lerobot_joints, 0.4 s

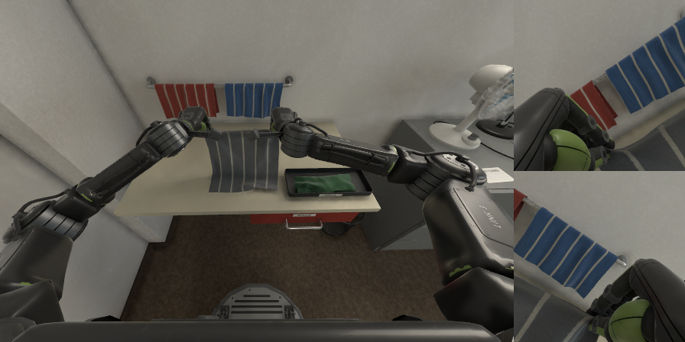R joints 77 32 -82 108 12 -73 83, 604 -59 1005, 54 9 -83, 84 0 55, 0, tips 12 43 125, 21 52 126, 4 53 126, -13 47 122, -27 49 109. L joints 54 43 -51 113 14 -66 60, 605 171 1008, 55 -8 -83, -84 0 -55, 0, tips 13 -43 124, 22 -49 125, 2 -48 125, -13 -47 122, -28 -49 109. Torso joints 392. Base. Head 0 49. Camera 101 0 1358, 66 0 -75, 0 -100 0
{"right_j1.pos": 77.0, "right_j2.pos": 31.8, "right_j3.pos": -81.7, "right_j4.pos": 107.9, "right_j5.pos": 12.0, "right_j6.pos": -73.3, "right_j7.pos": 83.5, "right_grip.pos": 0, "right_thumb_x.pos": 12.3, "right_thumb_y.pos": 43.3, "right_thumb_z.pos": 124.7, "right_index_x.pos": 20.7, "right_index_y.pos": 51.9, "right_index_z.pos": 126.1, "right_middle_x.pos": 4.2, "right_middle_y.pos": 52.5, "right_middle_z.pos": 125.9, "right_ring_x.pos": -12.7, "right_ring_y.pos": 47.0, "right_ring_z.pos": 121.8, "right_little_x.pos": -27.2, "right_little_y.pos": 48.7, "right_little_z.pos": 109.5, "left_j1.pos": 54.0, "left_j2.pos": 43.0, "left_j3.pos": -51.1, "left_j4.pos": 112.9, "left_j5.pos": 13.9, "left_j6.pos": -66.0, "left_j7.pos": 60.0, "left_grip.pos": 0, "left_thumb_x.pos": 12.8, "left_thumb_y.pos": -43.3, "left_thumb_z.pos": 123.8, "left_index_x.pos": 22.2, "left_index_y.pos": -49.1, "left_index_z.pos": 125.3, "left_middle_x.pos": 2.1, "left_middle_y.pos": -48.1, "left_middle_z.pos": 125.4, "left_ring_x.pos": -12.6, "left_ring_y.pos": -47.0, "left_ring_z.pos": 121.7, "left_little_x.pos": -27.8, "left_little_y.pos": -48.9, "left_little_z.pos": 109.2, "t1.pos": 392.3, "forward.pos": 0.0, "left.pos": 0.0, "turn_left.pos": 0.0, "pan.pos": -0.1, "tilt.pos": 48.7}

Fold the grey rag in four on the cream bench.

{"right_j1.pos": 76.2, "right_j2.pos": 29.2, "right_j3.pos": -82.8, "right_j4.pos": 98.2, "right_j5.pos": 12.1, "right_j6.pos": -66.1, "right_j7.pos": 82.7, "right_grip.pos": 0, "right_thumb_x.pos": 18.6, "right_thumb_y.pos": 72.7, "right_thumb_z.pos": 110.0, "right_index_x.pos": 19.3, "right_index_y.pos": 32.5, "right_index_z.pos": 117.1, "right_middle_x.pos": 4.8, "right_middle_y.pos": 43.2, "right_middle_z.pos": 121.1, "right_ring_x.pos": -12.6, "right_ring_y.pos": 47.2, "right_ring_z.pos": 121.8, "right_little_x.pos": -27.1, "right_little_y.pos": 48.6, "right_little_z.pos": 109.5, "left_j1.pos": 54.6, "left_j2.pos": 39.3, "left_j3.pos": -52.2, "left_j4.pos": 102.9, "left_j5.pos": 14.1, "left_j6.pos": -59.9, "left_j7.pos": 57.6, "left_grip.pos": 0, "left_thumb_x.pos": 18.4, "left_thumb_y.pos": -70.7, "left_thumb_z.pos": 110.4, "left_index_x.pos": 18.8, "left_index_y.pos": -32.3, "left_index_z.pos": 117.9, "left_middle_x.pos": 4.7, "left_middle_y.pos": -39.6, "left_middle_z.pos": 121.1, "left_ring_x.pos": -12.6, "left_ring_y.pos": -47.2, "left_ring_z.pos": 121.7, "left_little_x.pos": -27.7, "left_little_y.pos": -49.6, "left_little_z.pos": 109.2, "t1.pos": 392.6, "forward.pos": 0.0, "left.pos": 0.1, "turn_left.pos": 0.0, "pan.pos": -0.1, "tilt.pos": 48.7}
